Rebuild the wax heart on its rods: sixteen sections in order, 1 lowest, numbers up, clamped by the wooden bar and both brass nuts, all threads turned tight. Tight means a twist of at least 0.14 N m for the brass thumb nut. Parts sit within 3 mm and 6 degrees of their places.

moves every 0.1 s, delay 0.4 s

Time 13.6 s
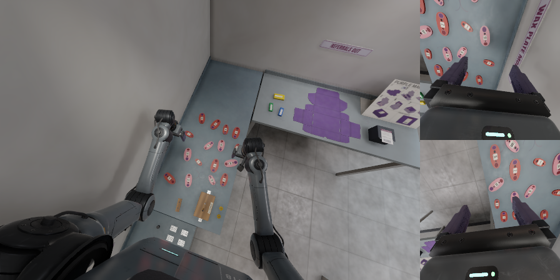C568 R539695302500600500405500532094e543646212 L446694335500600500405500532094e429647246

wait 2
L497502498501500501500
L494506494502500501500
L490510490503500502500
L487513487505500503500
L484514484506501503500
L482515479507501503500
L482515476508502503500
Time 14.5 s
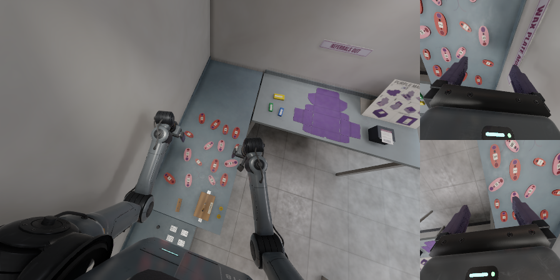C568 R539695302500600500405500532094e543646212 L445695334499600501405499532094e428647244

L482514472508503503500
L483512470509503503500
L485509468509504502500e473489456
L489505466508505500500e473485456
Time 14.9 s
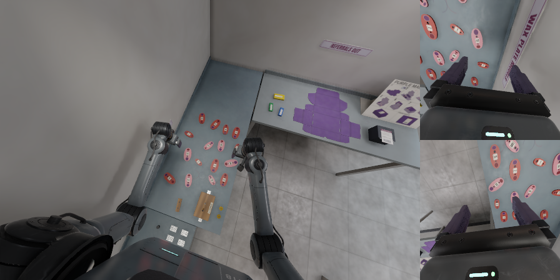C568 R539695302500600500405500532094e543646212 L438701327495599510406491532094e421648233

L492502465508505499500e475481456
L495499465508506499500e476478458
L499496465507506498500e477476461
L501493467506506496500e479475465
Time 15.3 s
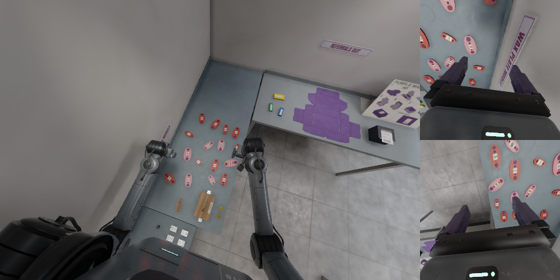C568 R539695302500600500405500532094e543646212 L431706314491597524408483535094e410645214

L504492469505506496500e481475469
L505491472505505496500e484476474
L506491475504504496500e486478478
L506491479502503496500e489481483
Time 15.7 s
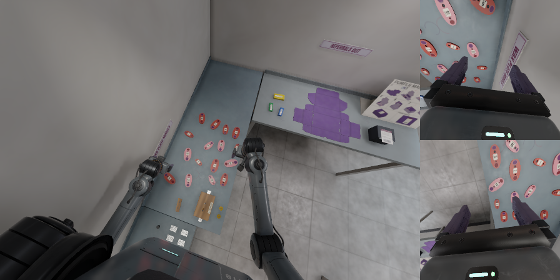C568 R539695302500600500405500532094e543646212 L428706298496593535411480541094e399636196

L506492484502503497500e492485488
L504495490501502498500e494489492
L502498494
L500499499500500499500
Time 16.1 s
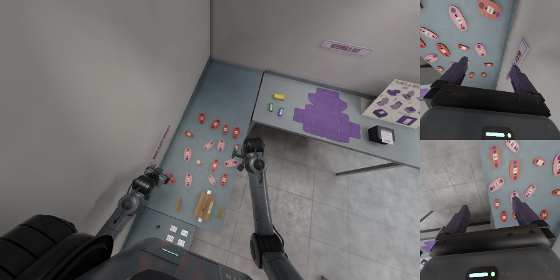C568 R539695302500600500405500532094e543646212 L430702285505591542413483547094e391625184

L500500500
hold
hold
hold
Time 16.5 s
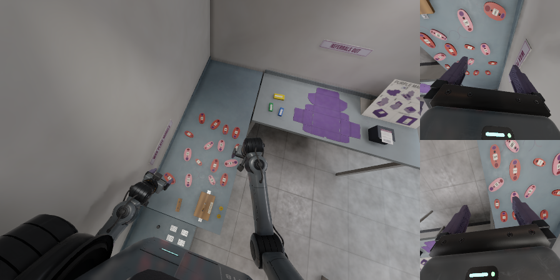C568 R539695302500600500405500532094e543646212 L432700280509590543414485549094e389620180

B500499503
B500496508
B501494513
B501491517
B501489522
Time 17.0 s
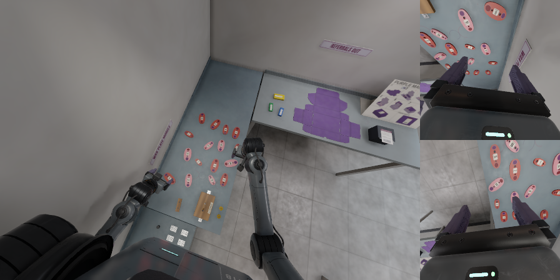C568 R539695302500600500405500532094e543646212 L432700280509590543414485549094e389620180

B501487527
B501485531
B502483535
B502481540
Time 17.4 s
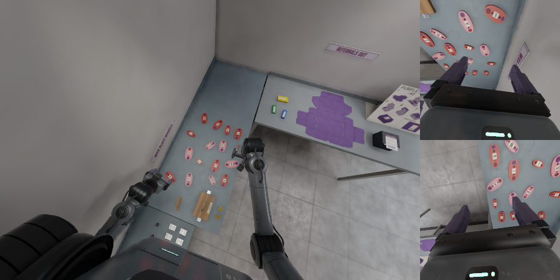C568 R539695302500600500405500531094e543646212 L432700280509590543413485548094e389620180

B502479544
B502477548
B503475552
B503473556
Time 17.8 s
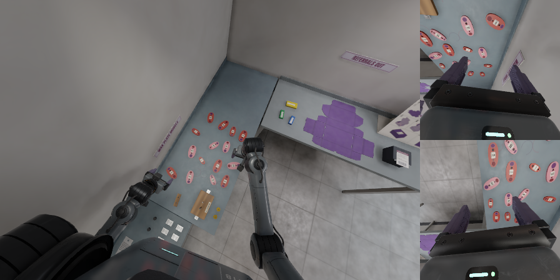C569 R545699299500600500405500530094e549649208 L438703276509590543413485547094e395624176

B504472560
B504470562
B504468565
B504467569
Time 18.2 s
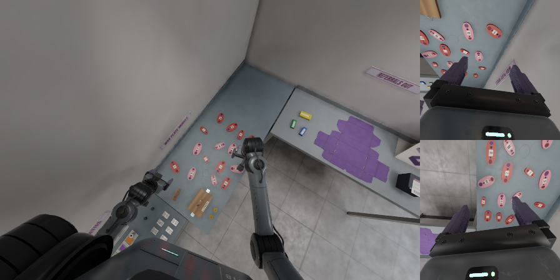C568 R546702304500600500404500529094e551652213 L439706279508590544413485546094e397627180

B505466572
B505465574
B505464576
B505462579
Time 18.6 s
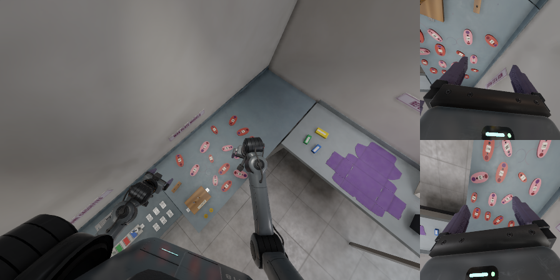C569 R545698301500600500404500529094e550649209 L439703276508590544412486546094e396623177

B505462580
B506461582
B506460583
B506460584
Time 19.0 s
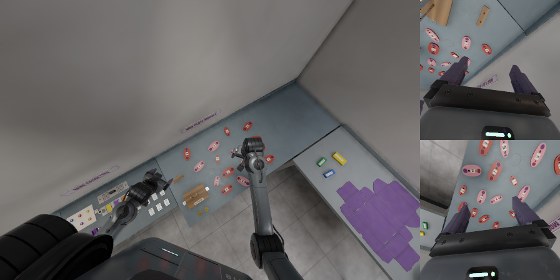C569 R544701300500600500404500528094e550651209 L438705274508590544412486545094e396626176

B506460584
B506460585
B506459586
B505459585
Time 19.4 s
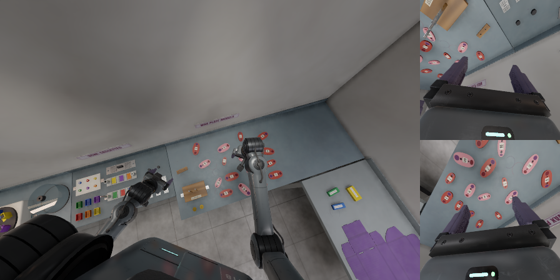C569 R544700301500600500404500529094e548651209 L438705276508590544413486546094e394625178

B505459585
B506460584
B506460584
B506461583
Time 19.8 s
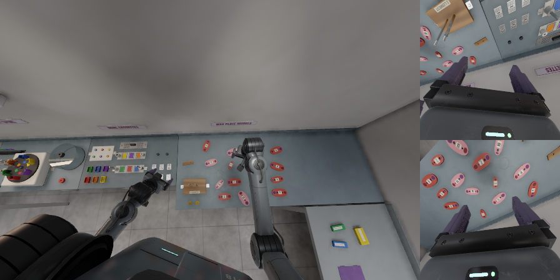C569 R541695297500600500404500528094e547646205 L435700271508590544412486545094e393620172

B506461581
B505462579
B505463578
B505464576
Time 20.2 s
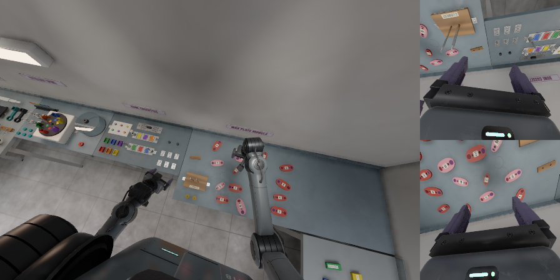C569 R542699298500600500404500528094e547650207 L436704273508590544412486546094e393624174

B505465573
B504466570
B504468568
B504469565
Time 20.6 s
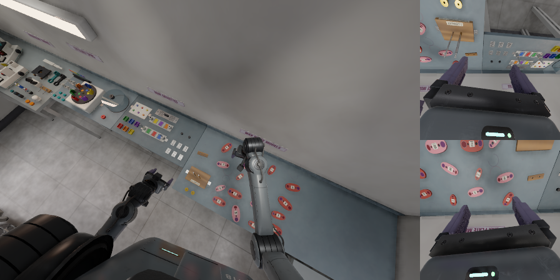C569 R540698299500600500404500529094e545648208 L433702274508590544412486546094e390622176

B504470562
B503472558
B503474554
B503476550
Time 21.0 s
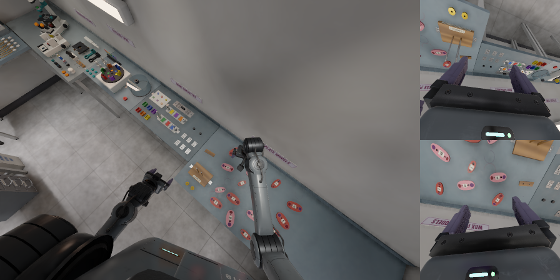C569 R545699299500600500404500529094e550649208 L438703275508590544413486546094e395623176

B503478547
B502480543
B502482538
B502483534
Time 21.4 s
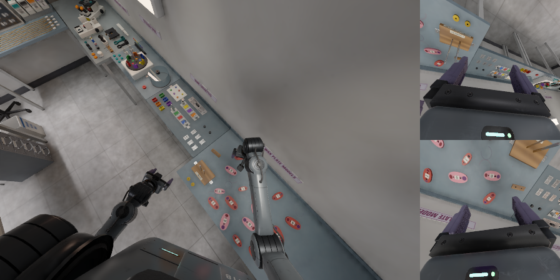C569 R549697304500600500404500529094e554648213 L442702279508590544413485546094e400622180

B501485530
B501488525
B501491520
B501493516
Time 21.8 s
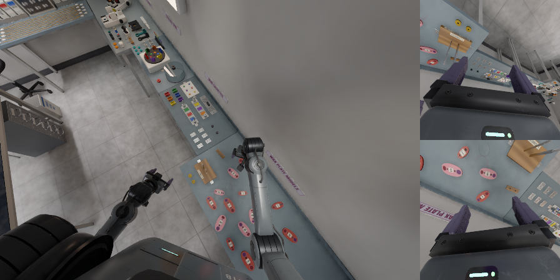C569 R550697303500600500405500530094e554648213 L443702280509590543413485547094e400622180

B500495511
B500497506
hold
hold
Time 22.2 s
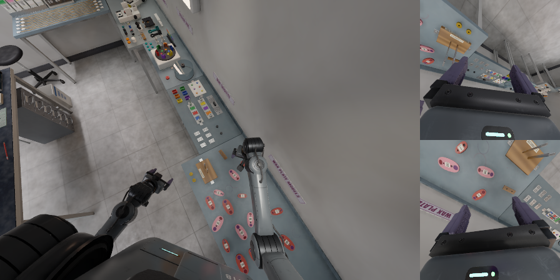C568 R543696300500600500405500531094e547647209 L436701277509590543413485548094e393621177

hold
hold
hold
R500503500 L500503500
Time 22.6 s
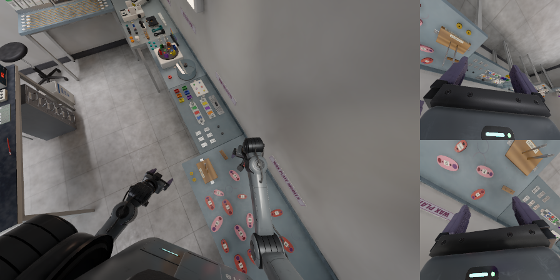C568 R543696299500600500405500531094e547647209 L436701277509590543414485548094e393621177

R500509500e500509500 L500509500e500509500
R500516500e500518500 L500516500e500518500
R500522500e500522500 L500522500e500522500
R500526500e500521500 L500526500e501522501
R500525500e500521500 L500525500e501521501
R500520500e500520500 L500520499e500520500
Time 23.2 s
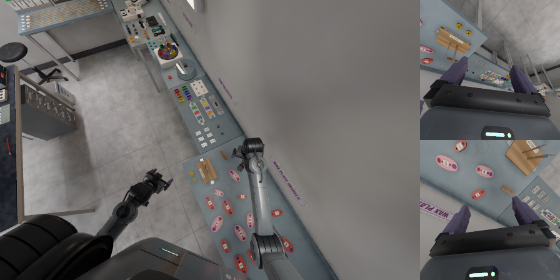C568 R543698299500600500405500531094e547648209 L436702277509590543414485548094e393622177

R500519500e500520500 L500519500e500520500
R500520500e500520500 L500520500e500520500
R500520500e500520500 L500520500e500520500
R500519500e500520500 L500520500e500520500
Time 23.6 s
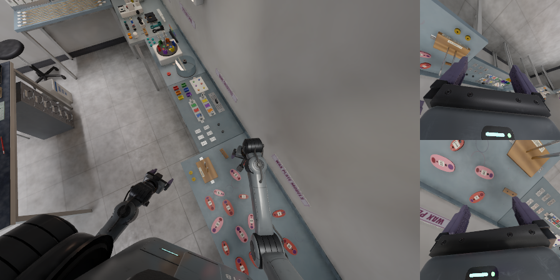C568 R544702300500600500405500531094e548651210 L437707278509590543414485548094e395626178

R500519500e500520500 L500519500e500520500
R500517500e500520500 L500516500e499519499
R500512500e500518500 L500511500e499516499
Re500510500 L500505500
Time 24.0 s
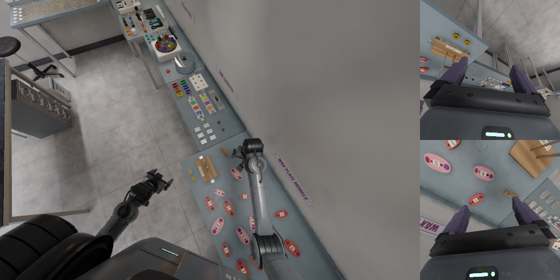C568 R542698303500600500405500532094e545647212 L435703282509590543414485549094e392622182

hold
hold
hold
hold
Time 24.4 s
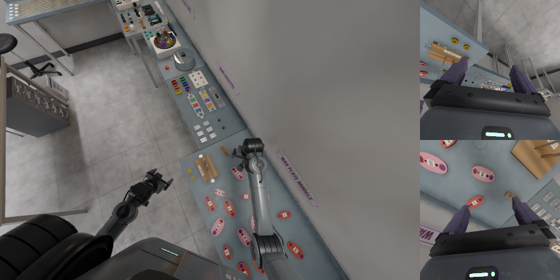C568 R545699299500600500405500532094e548649208 L437703277509590543414485549094e394624177

hold
R501500501501499500500
R503500503502496499500
R505500506503492497500
R507500510505488496500
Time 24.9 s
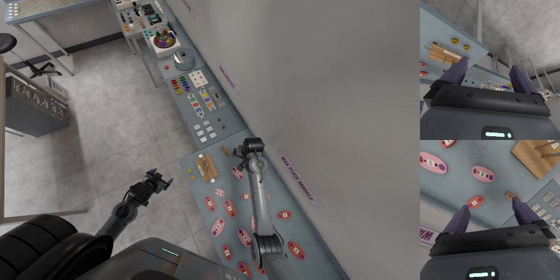C569 R542697297500600500405500532094e546648207 L435702276509590543414485549094e391622176

R509500513507485495500
R510499514509481494500
R511498516510476492500
R511497518510472490500e520499497
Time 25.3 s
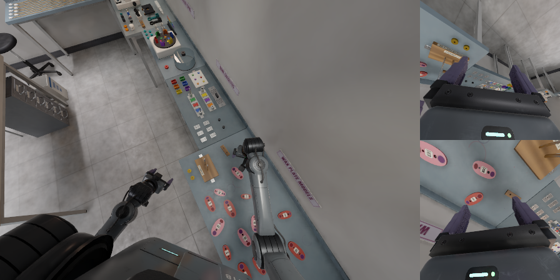C569 R544697299503600504403502524094e547648207 L435702276509590543414485549094e391622176

R511496520510469489500
R509496520511466487500
R509495520511463485500e528496495
R507494518511461483500e527495494
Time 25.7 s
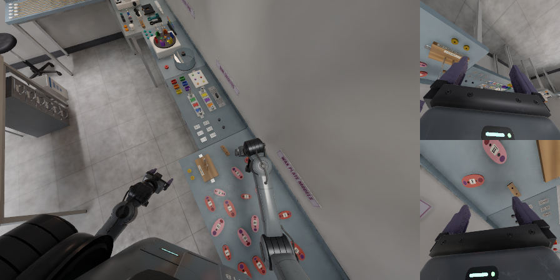C569 R549696306510598519401511492094e554648206 L435702276509590543414485549094e391622176

R502495515510458481500e529493493
R500496512510456479500e532491493
R498497509510455478500e533490493
R495499503509454477500e533489492
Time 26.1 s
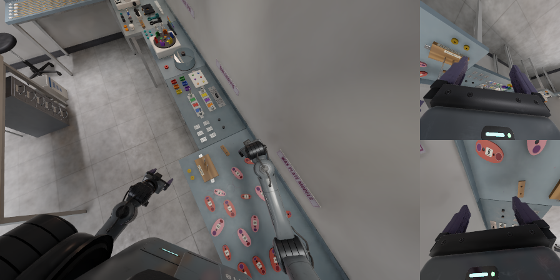C569 R553694315514590541423536447094e565647205 L435702276510590543414485549094e391622176

R493501497509453476500e533486491
R492503491510453476500e533484490
R492506484510453476500e532483489
R492508477509454477500e531481489
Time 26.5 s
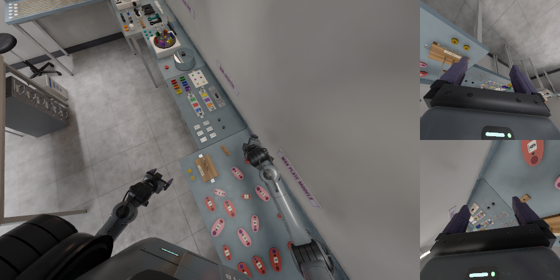C569 R552693320506579561486561422094e578643202 L435702276510590543414485549094e391622176

R493509472510455478500e530480489
R494510466510456479500
R496511461510458481500
R498510458511460484500
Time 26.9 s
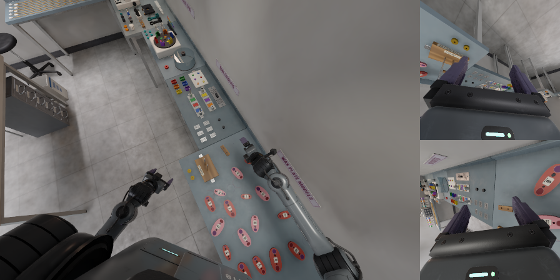C569 R549695314486571569560562449094e593636198 L435702276509590543414485549094e391622176

R500509455510462487500
R502508454510465489500
R504506454510468491500
R505504454510470493500
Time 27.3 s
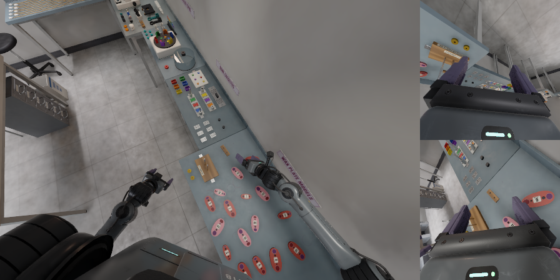C569 R547699299463568563591540509094e606627193 L435702276509590543414485549094e391622176

R506501456510473495500
R507500459509477496500
R507499462508480497500
R506498467507482499500
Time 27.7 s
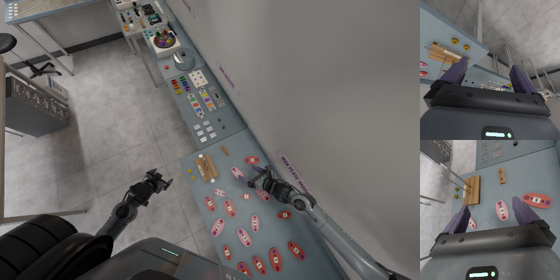C569 R548702278444567549578521559094e615617187 L435702276509590543414485549094e391622176

R505497472506485500500e508485496
R505497477505489500500
R504497481503492500500
R502498486502494500500
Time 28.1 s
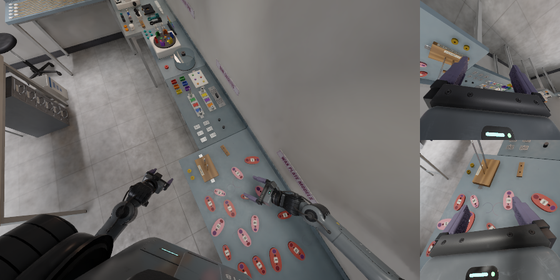C569 R550702260433564537554507584094e620608182 L435702276509590543414485549094e391622176

R502498493502496500500
R501499497
hold
hold
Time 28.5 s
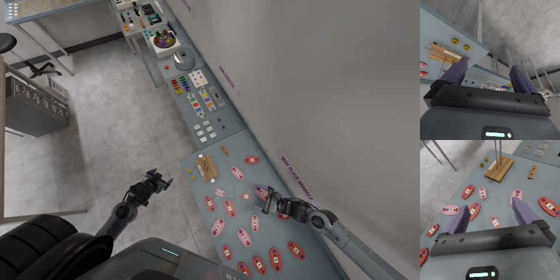C569 R552700251428562530540501592094e623603180 L435702276509590543414485549094e391622176

hold
R500510500500495500460
R499522500500490500460
R498531501500487501460
R498536500499486501500e486522537
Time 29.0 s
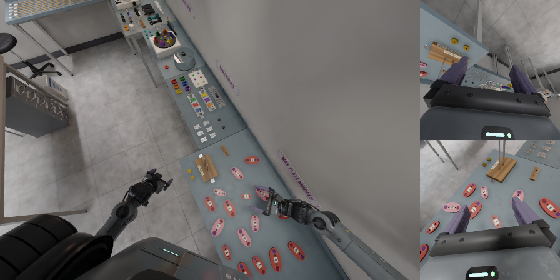C569 R553700249427562529537500593094e623602179 L435702276509590543414485549094e391622176

R497540500499486500500e486515548
R498541501500487499463e484511553
R500535501501490499500e484509544
R501525499500493499500e486508529
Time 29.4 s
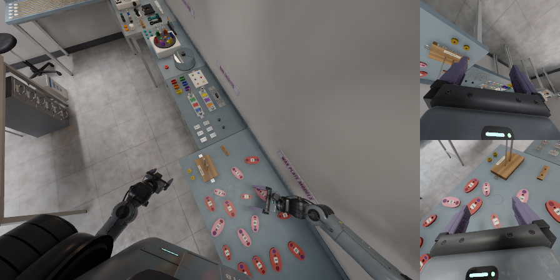C569 R552708249423561520525500597094e620608186 L435702276509590543414485549094e391622176

R501515498500496499500e491506515
hold
R500501500
L500500500
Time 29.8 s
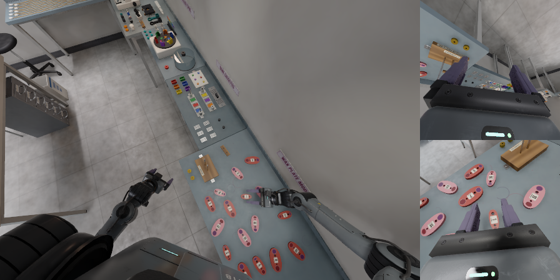C569 R551725250421561505507500600047e613614207 L435702276509590543414485549094e392622176

hold
R499506500
R500514500e490508508
R499521500e485511512
